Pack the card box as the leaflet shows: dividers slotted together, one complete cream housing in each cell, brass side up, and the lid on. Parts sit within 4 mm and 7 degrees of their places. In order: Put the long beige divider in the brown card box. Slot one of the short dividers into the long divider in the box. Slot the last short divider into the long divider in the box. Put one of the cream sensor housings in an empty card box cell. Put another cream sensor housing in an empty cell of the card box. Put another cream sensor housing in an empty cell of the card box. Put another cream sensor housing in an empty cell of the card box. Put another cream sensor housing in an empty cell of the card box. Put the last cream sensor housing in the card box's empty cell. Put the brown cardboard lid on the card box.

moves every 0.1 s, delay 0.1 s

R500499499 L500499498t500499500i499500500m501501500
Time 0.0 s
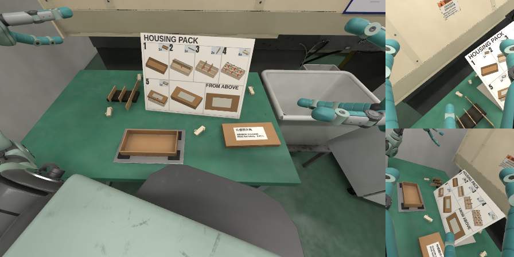C553 R555539302414507550551504586142t500418647i571541647m429541647e627596247 L416528356552507585586494449142t500582647i571459647m429459647e378592290 E519553

L501503501498500501500t500491500i492505500m508505500
L503509504495499502500t500488500i490506500m510506500
R501499498 L505522512488498504500t500489500i490506500m510506500
L508537519480496506500t500492500i491505500m509505500
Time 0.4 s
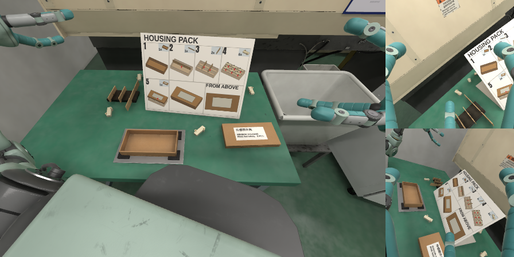C553 R555539302414507551551504586142t500418647i571541647m429541647e627596247 L417531357551511585586494449128t500572647i563464647m437464647e378592290 E519553

L510551526473495508500t500494500i490506500m510505500
L512560530470493509500t500495500i490506500m510505500
L513565532469492510500t500495500i490505500m510505500
L514568533469491511500t500493500i490506500m510506500e488459508
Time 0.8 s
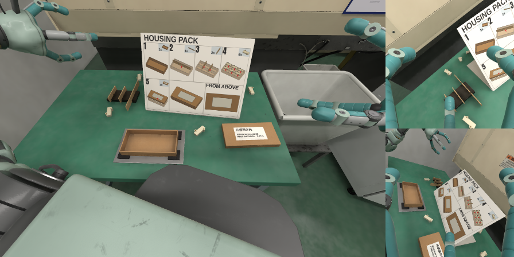C553 R555539302414507551551504586142t500418647i571541647m429541647e627596247 L420549366544540580590487457106t500564647i551470647m449470647e373585288 E519553

L512562529473491511500t500492500i490506500m510506500e490453511
L509552523478492509500t500492500i490506500m510506500e490449508
L507541517483493508500t500492500i490506500m510506500e490440505
Re500499500 L506536515485494507500t500492500i489506500m510506500e491421502
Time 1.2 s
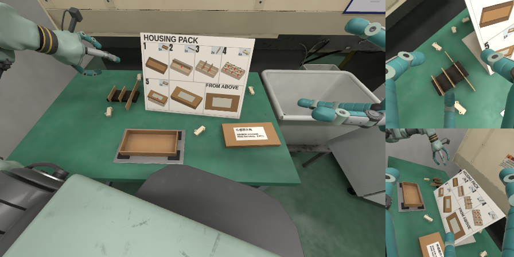C553 R555539302414507551551504586142t500418647i571541647m429541647e627596247 L423570376530568567595487471083t500555647i540477647m460477647e369571290 E519553

Re500500500 L505535514486493506500t500491500i489506500m510506500e499397505
L503537515486492506500t500489500i489506500m511506500e514389515
L506540516486492507500t500488500i489506500m511507500e531398530
L511542518485493507500t500488500i489507500m511507500e544420544
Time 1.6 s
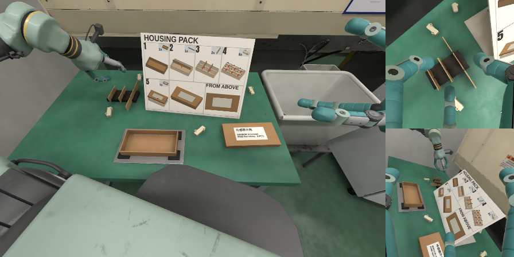C553 R555539302414507551551504586142t500418647i571541647m429541647e628596247 L424584381519580557598491481057t500544647i528484647m472483647e368541291 E519553

L512546520485493507500t500487500i489507500m511507500e553446554
L512552521484492508500t500487500i495503500m506503500e556471559
L510548517487493507500t500487499i494503499m506503499e547490551
L507537510492496505500t500487499e532502536
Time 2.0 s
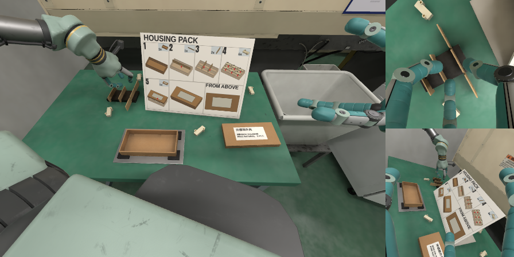C553 R555539302414507551551504586142t500418647i571541647m429541647e627596247 L426600388506591542600498491030t500528647i518490647m482490647e384519307 E519553

L504521503t500495498i491505496m509505496e516504519
R499498497 Lt500501500i499501500m501501500
Lt500499499i498501499m502501499
Lt500487495i487507493m512507493
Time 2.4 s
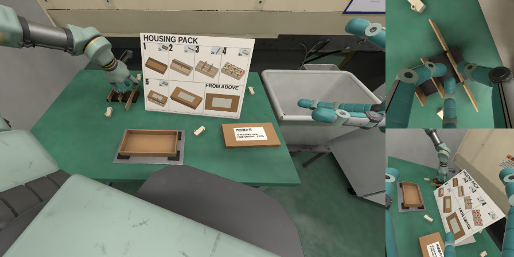C553 R555539301414507551551504586142t500418647i571541647m429541647e627596246 L428609389502593537600500494017t500521646i512493645m488493645e391520316 E519553

Lt500476488i475514481m525514481
Lt500503502i504498502m497498502
Lt500508504i506496504m495496504
Lt500507504
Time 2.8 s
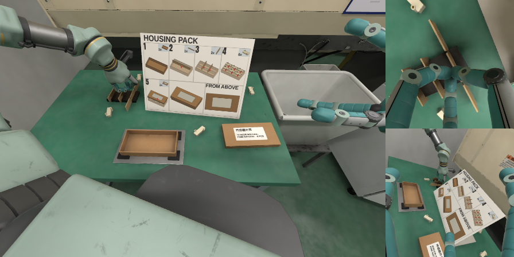C553 R555539302414507551551504586142t500418647i571541647m429541647e627596246 L428609389502593537600500494003t500512643i507497642m493497642e391520316 E519553

L500497498t500503502i505497503m495497503
L500496497t500495498i495502497m505502497
Lt500499501i503498501m497498501
Lm497498501
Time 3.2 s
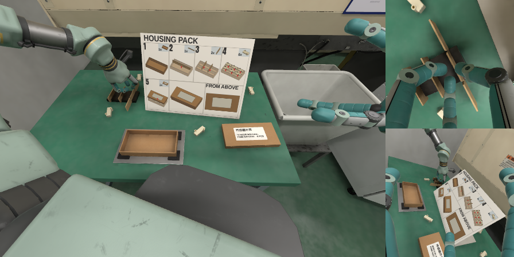C553 R555539302414507551551504586142t500418647i571541647m429541647e627596246 L428608389502593538600500493010t500515645i510494645m490494644e391519316 E519553

hold
L500499499
hold
L500500499
L500504499
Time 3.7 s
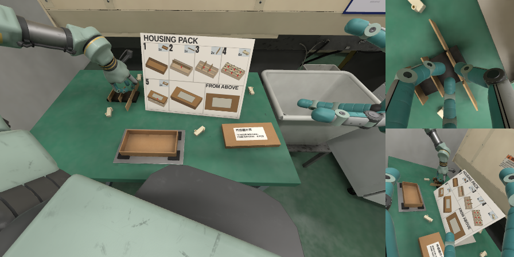C553 R555539302414507551551504586142t500418647i571541647m429541647e627596246 L428608389502593537600500494017t500516647i514492646m486492646e391519315 E519553

L499509499
L499515500
L500519500
L500519499
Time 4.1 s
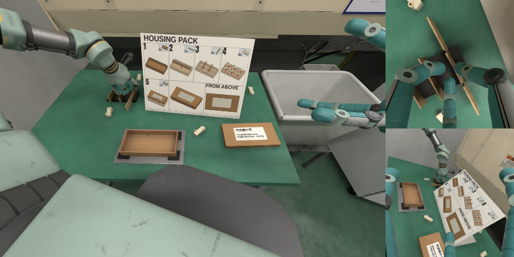C553 R555539302414507551551504586142t500418647i571541647m429541647e627596246 L427612389502593537600500494017t500516647i514492646m486492646e392521316 E519553

L501515499t500496500i497501500m503502500
L501509499t500495500i497502500m504502500
L501505498t500495500i496502500
Lt500495500i496502500m504502500
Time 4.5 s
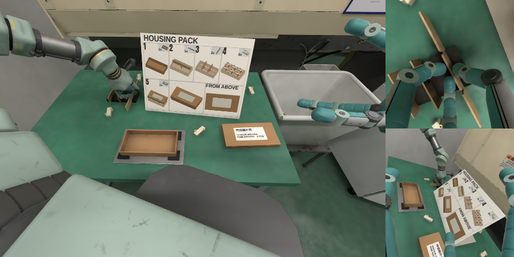C553 R555539302414507551551504586142t500418647i571541647m429541647e627596246 L428617389502593537600500494011t500513647i512493646m488493646e393523318 E519553

L501500498t500495500i496502500m504502500
Lt500500499i496502500m504503500
Lt500501499i496503500m499500500
Li495504499
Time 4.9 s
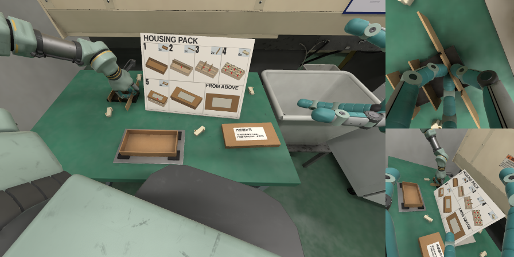C553 R555539302414507551551504586142t500418647i571541647m429541647e627596246 L428618389502593538600500493005t500511647i509494647m491494647e393524319 E519553

Lt500494498i497502498m504503498
Lt500489496i494505495m510506495
L500497499t500486494i490507492m514509492
L500489499i489509492
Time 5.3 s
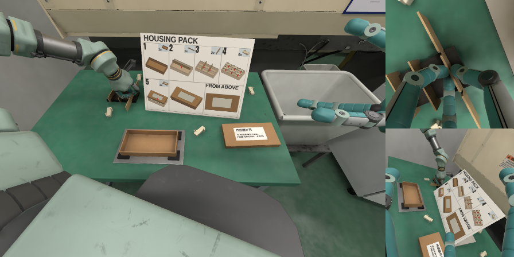C553 R555539302414507551551504586142t500418647i571541647m429541647e627596246 L428618389502593537600500494002t500509646i507495646m493495646e393524319 E519553

L499479497
L496472487502505500500t500489494
L492470476503510500500m511509492
L489477466504514500500e464504462
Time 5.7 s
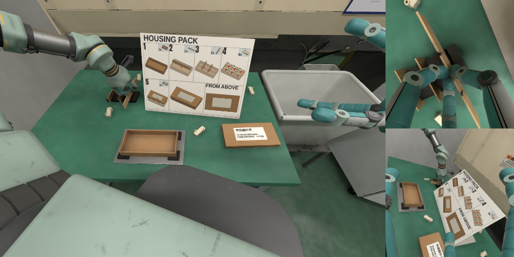C553 R555539302414507550551504586142t500418647i571541647m429541647e627596246 L427612387503592538600500491001t500509646i506495646m494495646e391521316 E519553

L489484461504517501500e460515458
L490491459504518501500e460525457
L492493459505519501500e465524457
L496494460504519502500e475509462
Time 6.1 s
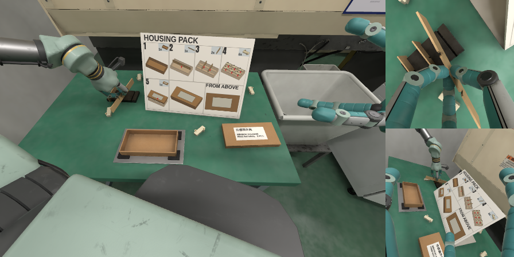C553 R555539302414507550551504586142t500418647i571541647m429541647e627596247 L424606375510590542596502472001t500509646i506495646m494495646e378525302 E519553

L499494459504520502500i490510492m510510492e486490467
L501493458504521503500e494474470
L504493452503524503500
L508493446503529504500
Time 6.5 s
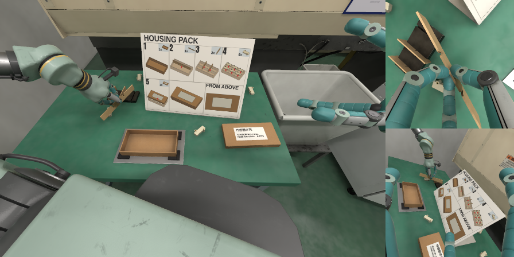C553 R555539302414507550551504586142t500418647i571541647m429541647e627596247 L424605362519588543586506450000t500509646i506495646m494495646e371524289 E519553

L517494442502533504500i491510493m510510493
L525495444501535505500
L535496448498536504500
L543498453496537504500
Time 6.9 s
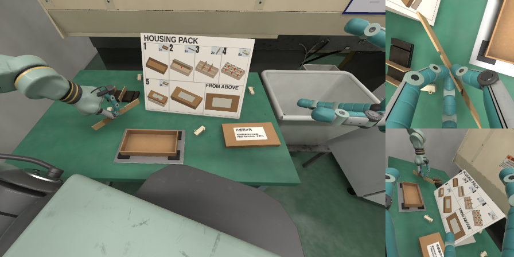C553 R555539302414507550551504586142t500418647i571541647m429541647e627596247 L430603344529589536561512422000t500509647i506496646m494496646e372513280 E519553

L553499457494538503500
L560501462493539501500
L560504468492536500500
L555507475492530499500
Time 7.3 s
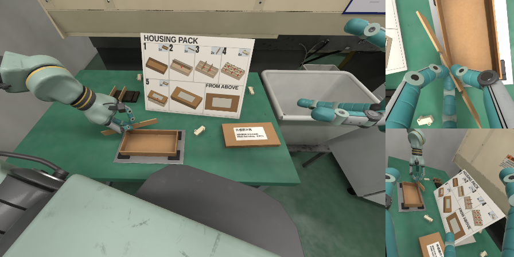C553 R555539302414507551551504586142t500418647i571541647m429541647e627596247 L448604329537591516522508403000t500509647i506496646m494496646e375511286 E519553

L540510484494521498500i492510493m509511492
L525510491496512498500
L511508496
hold
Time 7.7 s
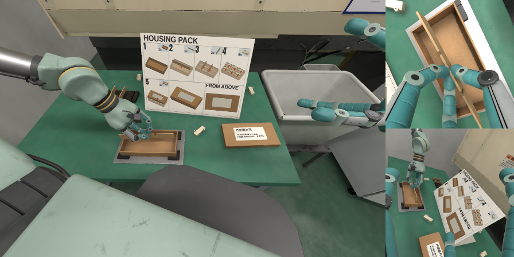C553 R555539302414507551551504586142t500418647i571541647m429541647e627596246 L460607323540592500498501400000t500510647i506496646m494496646e380516300 E519553

hold
L500499499
hold
Li492509494m508510493
hold
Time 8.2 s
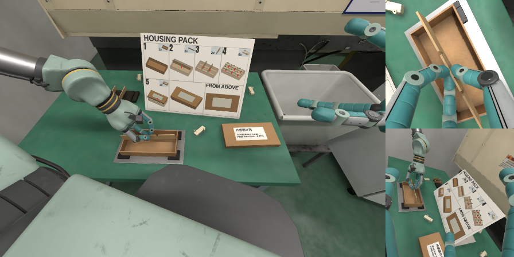C553 R555539302414507551551504586142t500418647i571541647m429541647e627596247 L461608323541591499497500400000t500510647i506496646m494496646e381517302 E519553

hold
L499499499
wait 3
L500502500497501501500i493510494m508511493
L500505501494502501500
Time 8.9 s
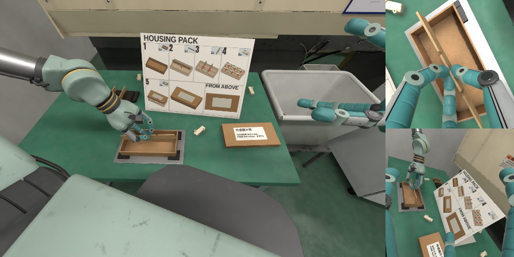C553 R555539302414507551551504586142t500418647i571541647m429541647e627596247 L461608323541591499497500400001t500510647i506496646m494496646e381517302 E519553

L500507501
L500507500i488507492m512507492
L498505499499501500500
hold
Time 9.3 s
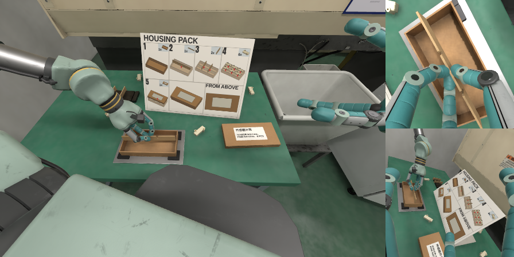C553 R555539302414507551551504586142t500418647i571541647m429541647e627596246 L461610324540591494496495400000t500510647i506496646m494496646e383518305 E519553

L498502499500500501500
L500504499500500503500
L501508499
L501512499500500503500
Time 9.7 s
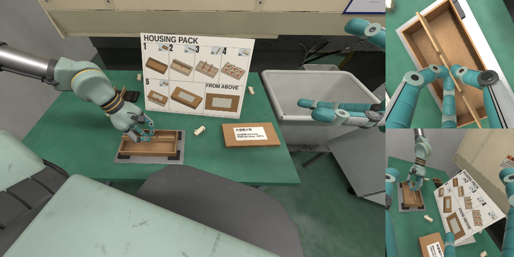C553 R555539302414507551551504586142t500418647i571541647m429541647e627596247 L460612324538592493495495400000t500509646i506495646m494495646e383518306 E519553

L500513499
L500512499
L499509498
L500506498t500491496i492506495m509506495
